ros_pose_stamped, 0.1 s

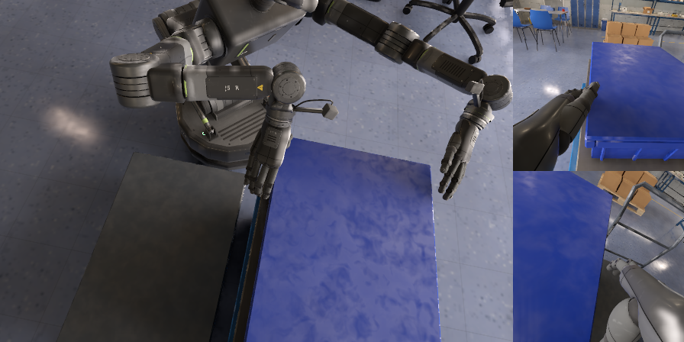R 593 -236 836, 6 16 -98, 53 -84 -11, 96, tips 15 -36 106, 21 130 107, 4 130 108, -13 131 104, -30 123 86. L 783 101 833, -31 -57 -76, -87 48 -1, 28, tips 56 -104 75, 27 -140 101, 5 -153 102, -18 -145 97, -40 -122 85. Camera 821 -521 1543, -31 30 -90, 56 82 8
right_pose: {position: {x: 0.5934, y: -0.2360, z: 0.8361}, orientation: {x: -0.958, y: -0.273, z: -0.051, w: 0.071}}
right_gripper: {position: 0.0960}
right_thumb: {thumb_x: 0.0153, thumb_y: -0.0359, thumb_z: 0.1062}
right_index: {index_x: 0.0212, index_y: 0.1298, index_z: 0.1067}
right_middle: {middle_x: 0.0038, middle_y: 0.1303, middle_z: 0.1079}
right_ring: {ring_x: -0.0127, ring_y: 0.1307, ring_z: 0.1044}
right_little: {little_x: -0.0303, little_y: 0.1229, little_z: 0.0860}
left_pose: {position: {x: 0.7832, y: 0.1011, z: 0.8334}, orientation: {x: 0.474, y: -0.809, z: 0.182, w: 0.295}}
left_gripper: {position: 0.0279}
left_thumb: {thumb_x: 0.0557, thumb_y: -0.1035, thumb_z: 0.0749}
left_index: {index_x: 0.0265, index_y: -0.1399, index_z: 0.1014}
left_middle: {middle_x: 0.0047, middle_y: -0.1529, middle_z: 0.1018}
left_ring: {ring_x: -0.0176, ring_y: -0.1452, ring_z: 0.0972}
left_little: {little_x: -0.0399, little_y: -0.1224, little_z: 0.0850}

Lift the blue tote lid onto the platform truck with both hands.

right_pose: {position: {x: 0.5936, y: -0.2358, z: 0.8368}, orientation: {x: -0.958, y: -0.273, z: -0.051, w: 0.071}}
right_thumb: {thumb_x: 0.0154, thumb_y: -0.0360, thumb_z: 0.1061}
right_index: {index_x: 0.0211, index_y: 0.1301, index_z: 0.1074}
right_middle: {middle_x: 0.0038, middle_y: 0.1303, middle_z: 0.1078}
right_ring: {ring_x: -0.0126, ring_y: 0.1301, ring_z: 0.1048}
right_little: {little_x: -0.0309, little_y: 0.1244, little_z: 0.0839}
left_pose: {position: {x: 0.7823, y: 0.1009, z: 0.8334}, orientation: {x: 0.475, y: -0.809, z: 0.182, w: 0.295}}
left_gripper: {position: 0.0281}
left_thumb: {thumb_x: 0.0558, thumb_y: -0.1035, thumb_z: 0.0748}
left_index: {index_x: 0.0265, index_y: -0.1427, index_z: 0.0977}
left_ring: {ring_x: -0.0174, ring_y: -0.1447, ring_z: 0.0979}
